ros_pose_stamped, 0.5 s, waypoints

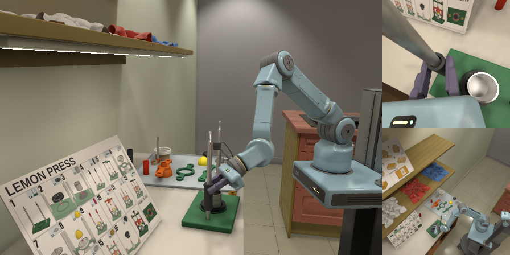R 625 331 125, 85 21 -49, 24 -97 0, 25. Base. Camera 733 1178 495, -6 -97 -22, -100 6 1
pose: {position: {x: 0.6248, y: 0.3308, z: 0.1246}, orientation: {x: -0.856, y: -0.104, z: -0.503, w: 0.059}}
gripper: {position: 0.0248}
base: {forward: 0.0000, left: 0.0000, turn_left: 0.000}

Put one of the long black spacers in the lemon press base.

pose: {position: {x: 0.6261, y: 0.3301, z: 0.0894}, orientation: {x: -0.856, y: -0.103, z: -0.502, w: 0.059}}
gripper: {position: 0.0192}
